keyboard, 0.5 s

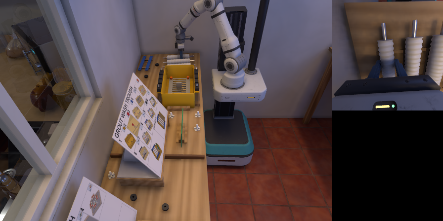R 50 933 1665, 1 100 0, 0 0 -100, 39. Base. Camera 964, -5 67 74, 100 8 0

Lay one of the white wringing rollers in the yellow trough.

> a1 r90 s22 x39
